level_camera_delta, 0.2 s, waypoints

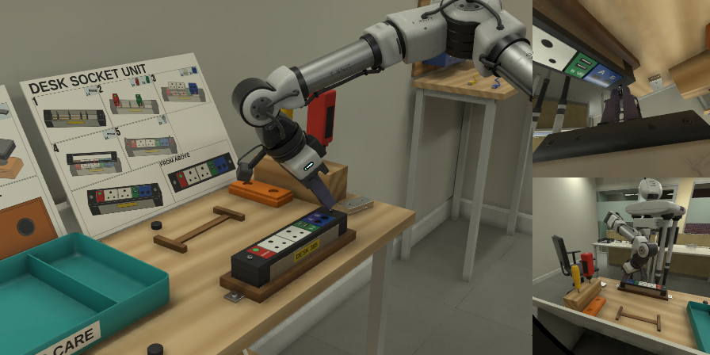R 107 405 973, 54 81 21, -36 0 93, 8. Base. Camera 1281, 0 35 94, 100 -1 0

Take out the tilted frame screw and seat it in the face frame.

R500503501500500500498 B500500500
